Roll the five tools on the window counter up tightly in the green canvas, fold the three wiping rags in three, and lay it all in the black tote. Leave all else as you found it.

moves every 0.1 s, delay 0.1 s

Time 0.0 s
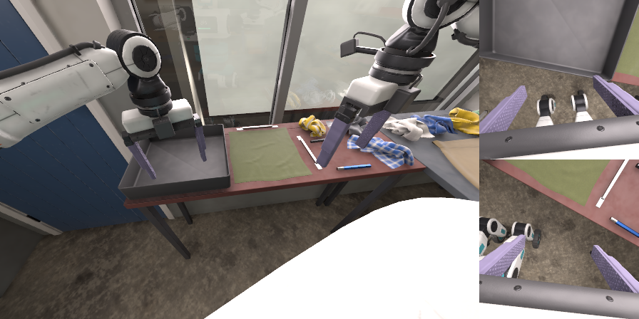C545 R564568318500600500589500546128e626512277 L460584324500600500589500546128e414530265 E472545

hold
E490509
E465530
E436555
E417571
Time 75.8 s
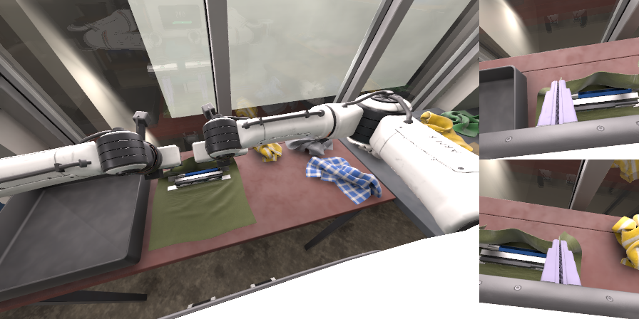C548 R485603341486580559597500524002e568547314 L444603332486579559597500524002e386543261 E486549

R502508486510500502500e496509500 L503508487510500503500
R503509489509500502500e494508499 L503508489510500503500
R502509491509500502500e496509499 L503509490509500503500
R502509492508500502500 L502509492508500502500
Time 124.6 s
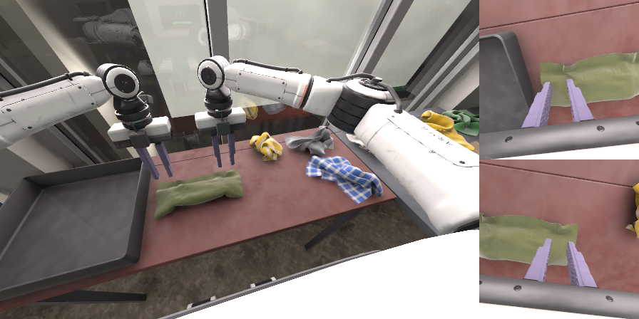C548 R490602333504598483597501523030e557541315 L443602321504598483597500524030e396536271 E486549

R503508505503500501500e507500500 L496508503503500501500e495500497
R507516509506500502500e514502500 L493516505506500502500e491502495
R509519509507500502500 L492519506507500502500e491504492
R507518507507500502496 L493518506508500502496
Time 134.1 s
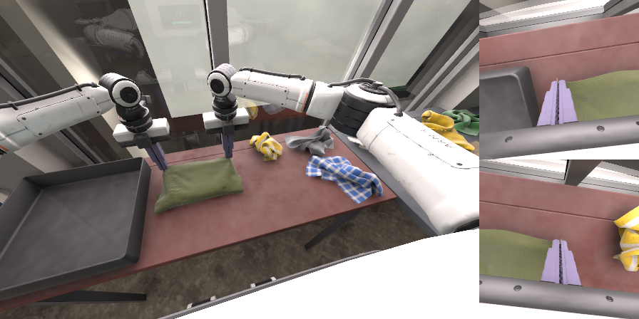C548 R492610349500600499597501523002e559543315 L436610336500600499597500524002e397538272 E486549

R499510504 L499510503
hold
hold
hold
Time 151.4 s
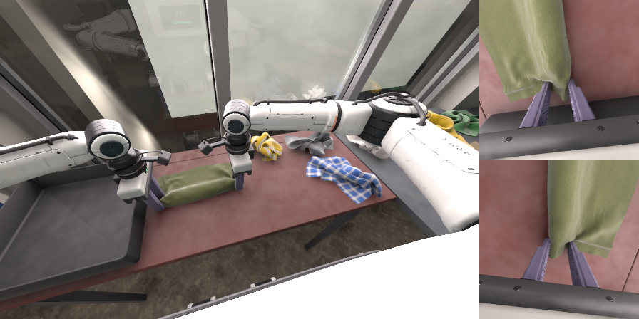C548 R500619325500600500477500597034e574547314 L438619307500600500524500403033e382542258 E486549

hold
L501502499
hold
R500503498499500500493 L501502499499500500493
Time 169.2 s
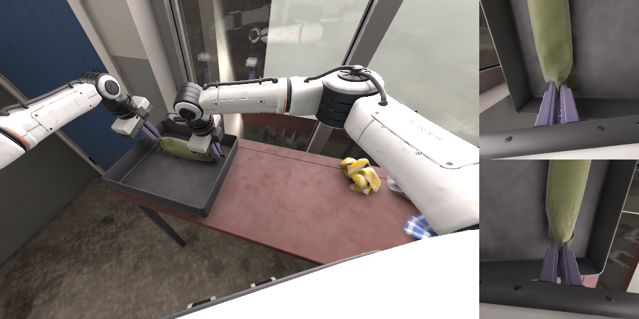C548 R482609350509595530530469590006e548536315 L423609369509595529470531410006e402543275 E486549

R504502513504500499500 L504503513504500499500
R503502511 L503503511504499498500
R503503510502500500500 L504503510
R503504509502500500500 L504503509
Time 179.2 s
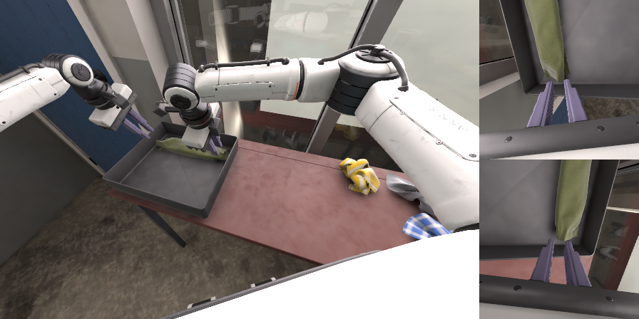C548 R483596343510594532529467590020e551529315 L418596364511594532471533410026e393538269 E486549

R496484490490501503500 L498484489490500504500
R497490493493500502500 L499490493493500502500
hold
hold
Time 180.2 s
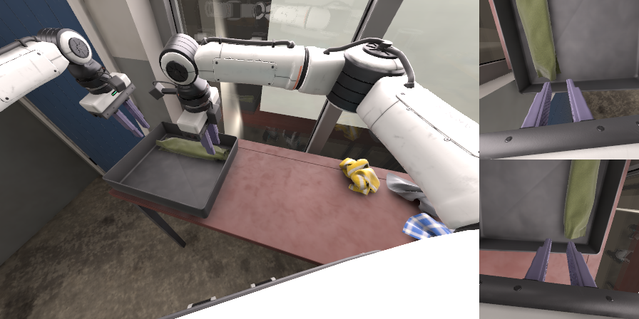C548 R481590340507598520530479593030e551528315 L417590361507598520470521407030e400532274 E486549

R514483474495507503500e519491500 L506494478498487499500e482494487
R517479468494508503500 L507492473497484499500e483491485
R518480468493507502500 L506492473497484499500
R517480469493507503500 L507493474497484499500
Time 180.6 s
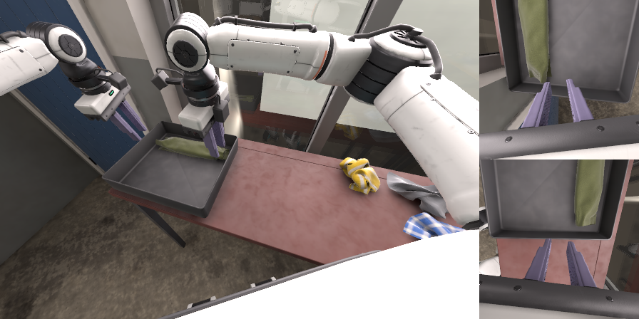C548 R487582329504599513539487591030e557524315 L419587352504598518488519402030e394529269 E486549

R517480468493508503504 L507493474497484499500
R517480468493508502500 L507492473497485498500
R516482471493507502500 L506492473497485498500
R510489482496505501500 L506493474496484499500
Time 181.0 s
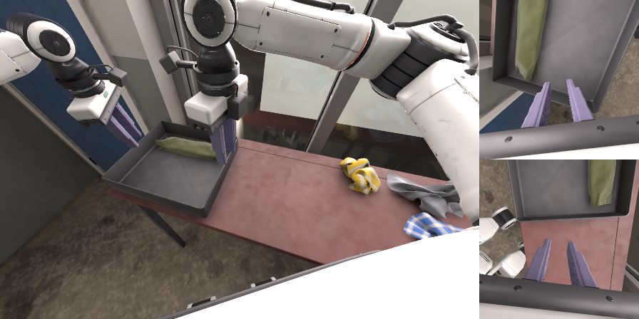C548 R494574315500600503550497587034e566522314 L422583340502599516512515402030e388528264 E486549

R504496494498502500500 L507493474496484499500
L507494474497484499500
L507493474497484499500
L507492474497484499500e494493491
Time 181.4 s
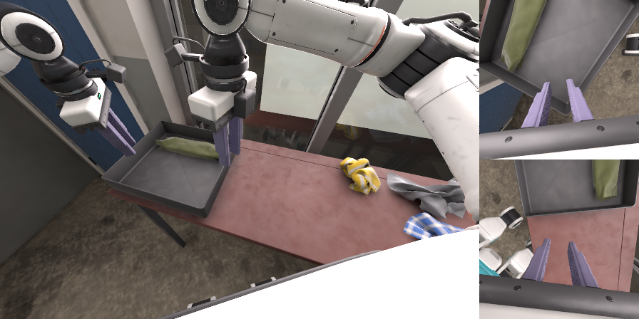C548 R496572312500600500552500585034e569521314 L425581328499599512536511407030e385526259 E486549

L507493474497485499500e495492492
L506494474497485498500
L506493474497484498500
L507493473496484499500
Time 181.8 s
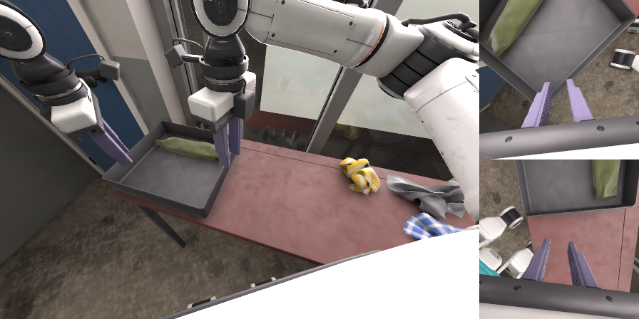C548 R496572312500600500552500585034e569522314 L428577317499600508557507418030e381524255 E486549

L507493474496484499504
L506492474497484499500
L507492474497485499500
L507493473497485499500
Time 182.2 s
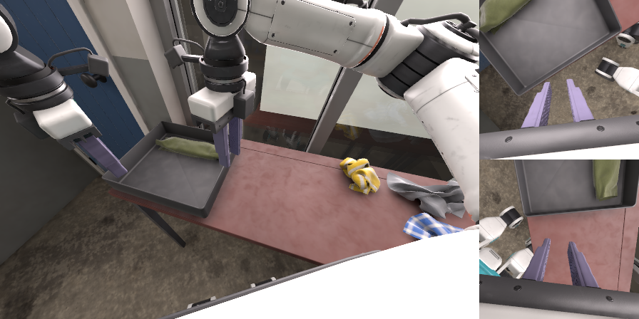C548 R496572312500600500552500585034e569522314 L430574305499600504575503434034e379523251 E486549

L506494476497485499500e496494491
L504496485498491499500
hold
hold
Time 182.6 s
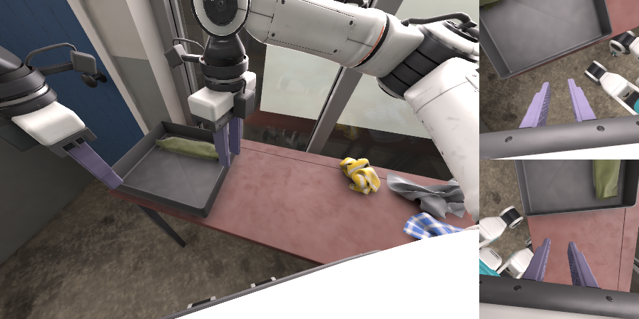C548 R496572312500600500552500585034e569522314 L433572297500600501585501448034e378520248 E486549

hold
hold
hold
B500500496
B500500487
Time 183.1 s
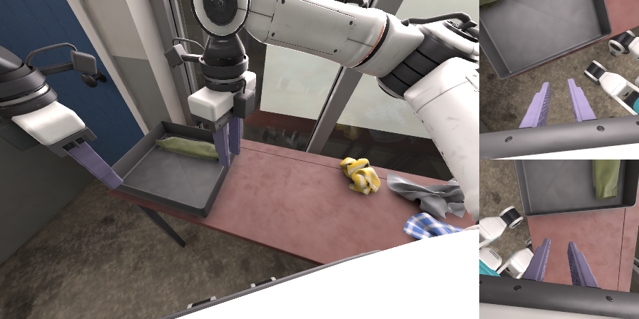C548 R496572312500600500552500585034e569521314 L433572297500600500585500447034e378521248 E486549

R500500500 B500500473
R501500500 B500500459
L501500501 B500500447
B500500438
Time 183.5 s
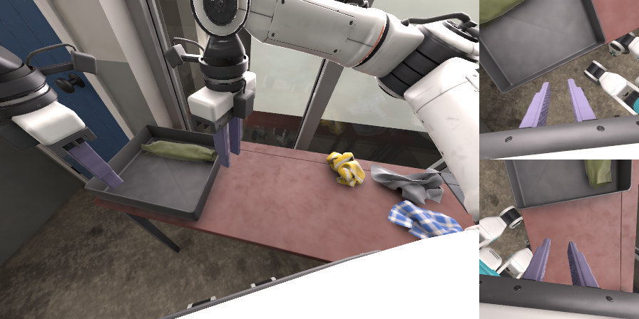C548 R496572312500600500552500585034e567521315 L433572297500600500585500447034e377521245 E486549

R501500500 B500500432
B500500428
L501500500 B500500427
B500500430
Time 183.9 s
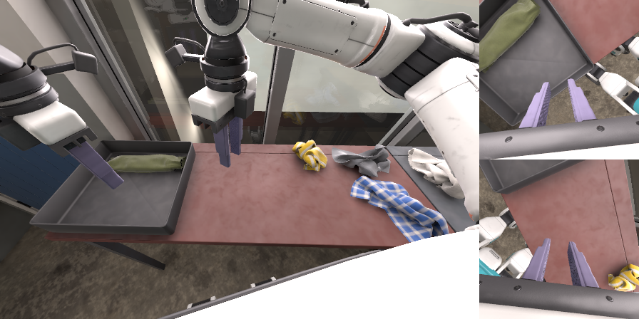C548 R496572312500600500552500585034e567522316 L433572297500600500585500447034e377521245 E486549

L500500500 B500500435
B500500443
B500500454
R499500500 B500500466
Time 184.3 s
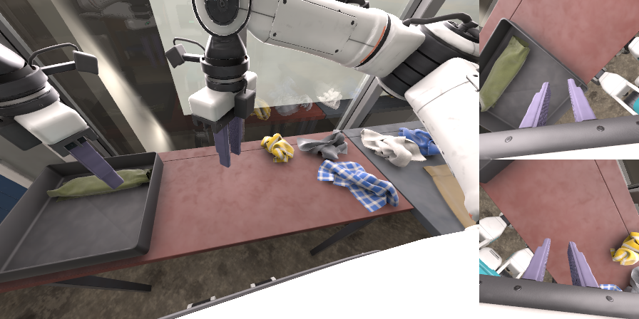C548 R496572312500600500552500585034e568522315 L433572297500600500585500447034e377521246 E486549

L499500499 B500500480
R499500500
L499500499
R499500500
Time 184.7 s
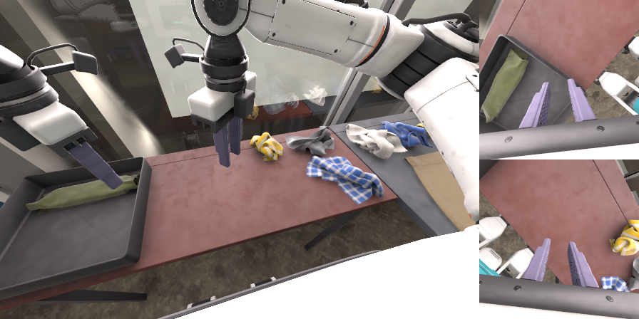C548 R496572312500600500552500585034e569522314 L433572297500600500585500447034e378521248 E486549

hold
hold
E495499
E475497
E445494
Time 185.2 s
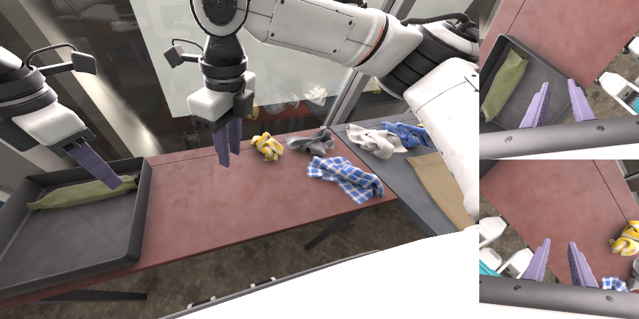C548 R495572312500600500552500585034e569522314 L432572296500600500585500448034e378521247 E486549

E418491
E408490
E420492
E449495
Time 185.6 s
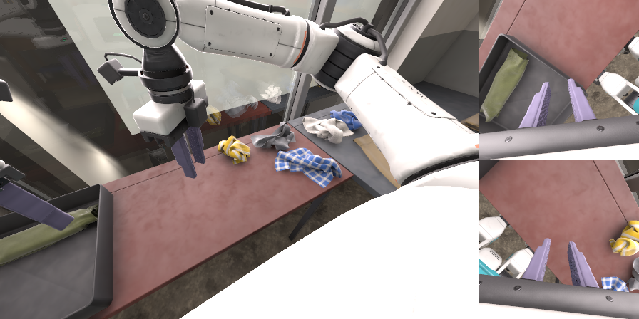C546 R472573307500600500525500597034e541522330 L416573274500600500597500474034e377521211 E469547

hold
hold
hold
hold
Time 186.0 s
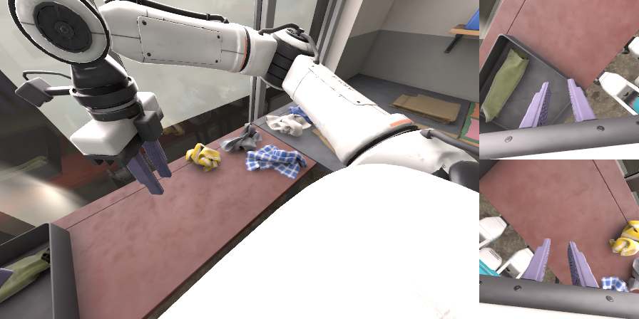C545 R459573300500600500508500600034e523523335 L409573258500600500600500492034e382522190 E459546

hold
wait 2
B500500494
B500500483
B500500471
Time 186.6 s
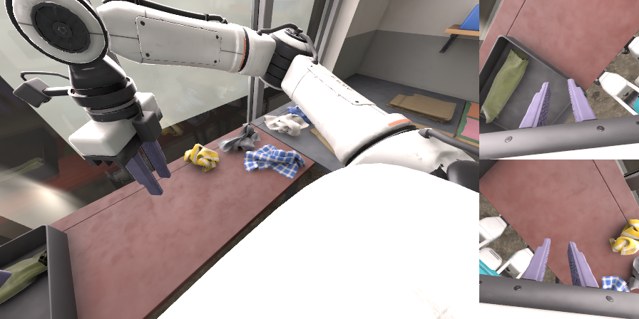C545 R458573300500600500508500600034e522523335 L409573258500600500600500492034e383522189 E459546

B500500461
R501500501 L500500501 B500500452
B500500443
L501500501 B500500436
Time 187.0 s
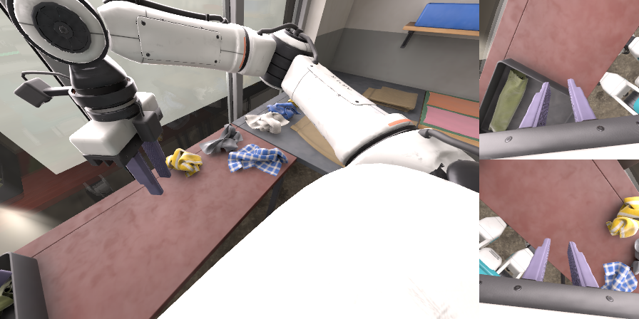C545 R459573300500600500508500600034e520523335 L409573258500600500600500492034e383522187 E459546

B500500431
B500500426
B500500423
R501500500 B500500423
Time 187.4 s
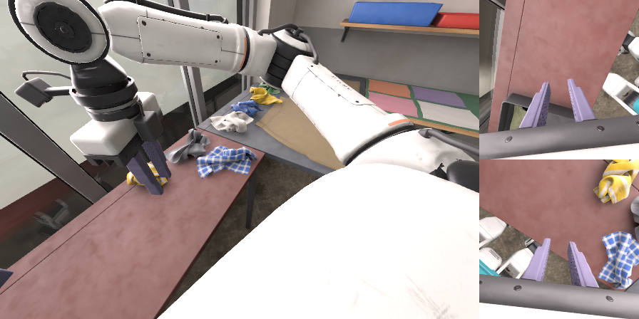C545 R459573300500600500508500600034e520523335 L409573258500600500600500492034e383522186 E459546

B500500424
B500500426
B500500430
B500500436
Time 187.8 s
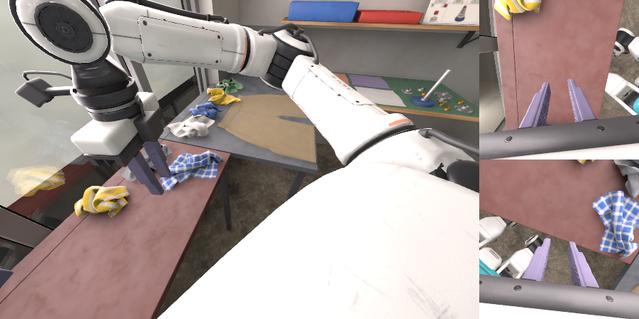C545 R459573300500600500508500600034e520523335 L409573258500600500600500492034e383522186 E459546

B500500443
B500500451
R499500499 B500500461
B500500471
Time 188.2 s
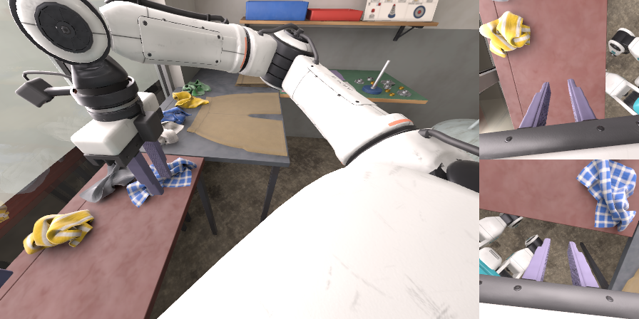C545 R459573300500600500508500600034e522523335 L409573258500600500600500492034e383522188 E459546

L499500499 B500500482
hold
R499500500 L499500499
L500500499
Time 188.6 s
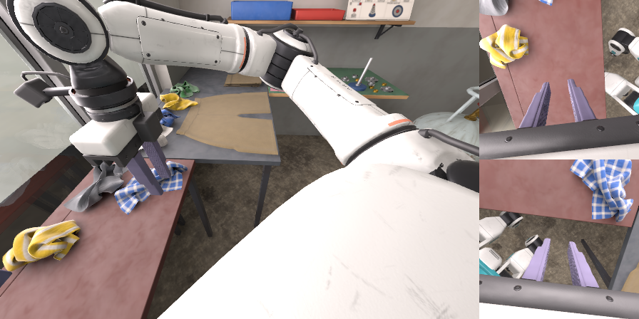C545 R458573300500600500508500600034e523523335 L409573258500600500600500492034e382522190 E459546

hold
hold
hold
R497509510500498501500 L502509516501505500500
R493519521500496503500 L503519533502509499500
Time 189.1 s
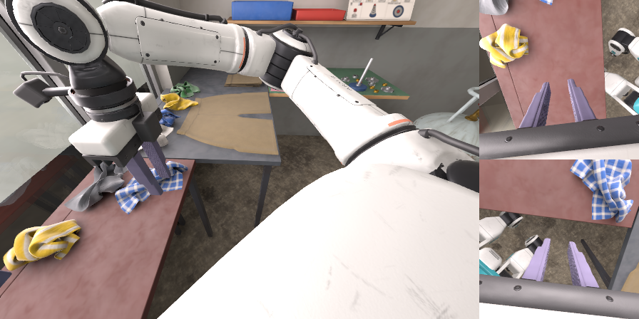C545 R458573300500600500508500600034e523523335 L409573258500600500600500492034e382522189 E459546

R492523526500496503500 L504523540503511499500
R492522525500496503500 L504522539504511499500
R492521523500496503500 L504521537504511499500
R492521524500496503500 L503521538503511499500
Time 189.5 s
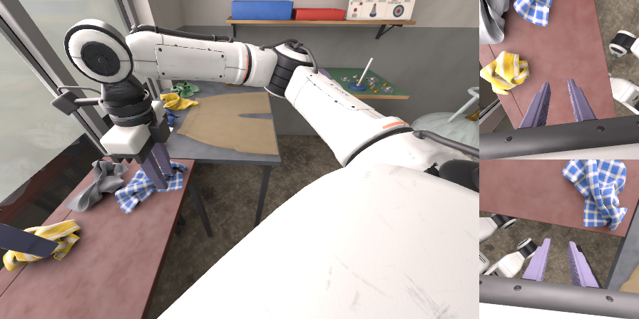C545 R455582310496600500502500600034e527529337 L411582273502600504597499477034e383526201 E459546

R492522525500496503500 L503522539503511499500
R492522525500496504500 L504522539504510499500e508509526
R492521524500496504500 L504522538504510499500
R492521524500496503500 L504521538504511500500
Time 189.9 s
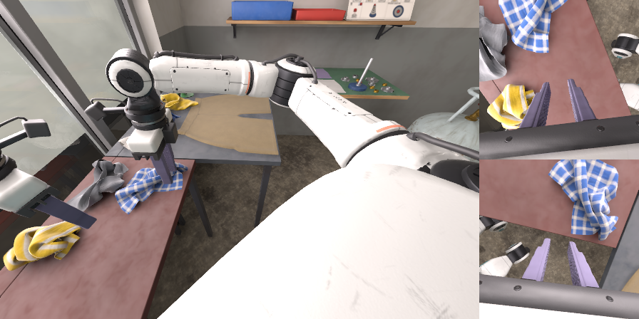C545 R452592321491600499495501600034e530535339 L413592290505600507592498461034e387531214 E459546

R492522524500496503500 L504522538504511500500
R493520523501496503500 L503520536504510499500
R496512514501498502500 L502512522503506499500
hold
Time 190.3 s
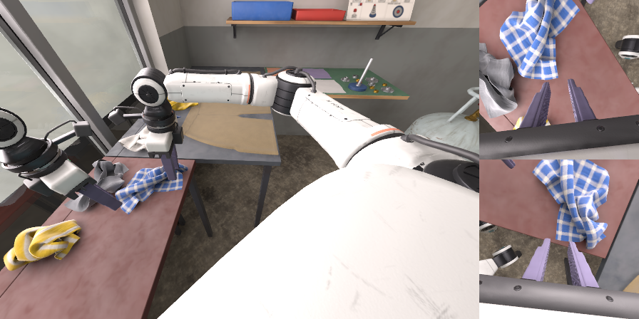C545 R449601331487599498489501599034e532540339 L415601306508599510584499446034e392536226 E459546

hold
L500500500
E502500
L500500500 E518501
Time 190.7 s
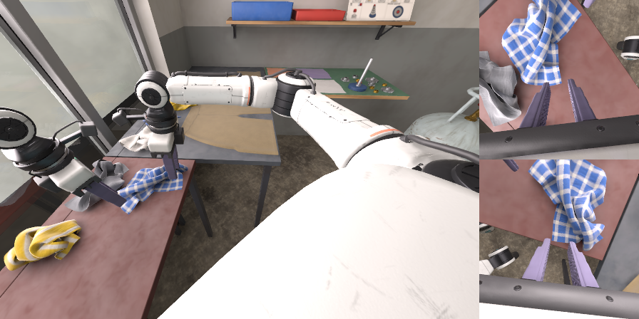C545 R448602332487599499489500599034e532541339 L415602308508599512583500445034e393537227 E459546

E547503
E581506
E607508
E618508
